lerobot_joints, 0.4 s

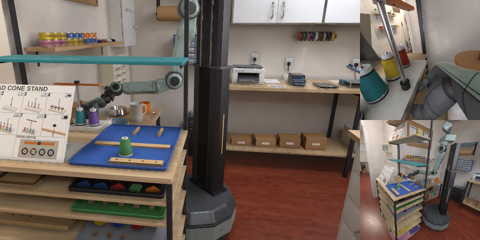R joints 27 6 82 32 -42 17, 664 -159 858, 48 49 -73, 72 -70 0, 22, tips 20 28 149, 20 86 151, 8 52 90, -14 49 80. Torso joints 741. Base. Camera 1096 1293 1327, -57 -76 -31, -80 60 0
{"j1.pos": 27.5, "j2.pos": 6.4, "j3.pos": 82.5, "j4.pos": 31.6, "j5.pos": -41.6, "j6.pos": 17.1, "grip.pos": 20, "thumb_x.pos": 19.5, "thumb_y.pos": 27.6, "thumb_z.pos": 148.6, "index_x.pos": 19.7, "index_y.pos": 86.2, "index_z.pos": 150.6, "middle_x.pos": 8.1, "middle_y.pos": 52.3, "middle_z.pos": 89.8, "ring_x.pos": -13.6, "ring_y.pos": 48.6, "ring_z.pos": 79.6, "t1.pos": 741.2, "forward.pos": 0.0, "left.pos": 0.0, "turn_left.pos": 0.0}

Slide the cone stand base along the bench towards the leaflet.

{"j1.pos": 26.0, "j2.pos": 6.8, "j3.pos": 81.6, "j4.pos": 30.3, "j5.pos": -40.3, "j6.pos": 18.8, "grip.pos": 20, "thumb_x.pos": 19.4, "thumb_y.pos": 27.8, "thumb_z.pos": 148.7, "index_x.pos": 19.6, "index_y.pos": 86.1, "index_z.pos": 150.5, "middle_x.pos": 8.1, "middle_y.pos": 52.2, "middle_z.pos": 89.6, "ring_x.pos": -13.5, "ring_y.pos": 48.6, "ring_z.pos": 79.7, "t1.pos": 741.2, "forward.pos": 0.0, "left.pos": 0.0, "turn_left.pos": 0.0}
